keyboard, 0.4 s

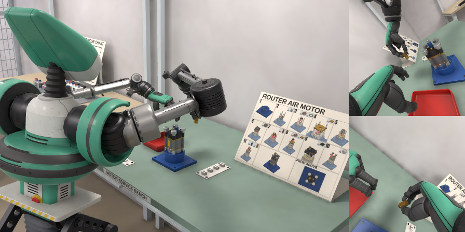R 93 549 1511, 1 100 0, 75 0 66, 8, tips 15 36 124, 24 60 125, 6 59 125, -10 42 56, -22 42 51. L -22 602 1602, 31 94 -13, -86 34 37, 68, tips 15 -5 125, 24 -88 125, 6 -88 125, -10 -40 66, -22 -39 60. Base. Camera 722, 0 34 94, 100 -1 0

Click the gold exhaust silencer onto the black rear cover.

R> a72 r33 s51 x8
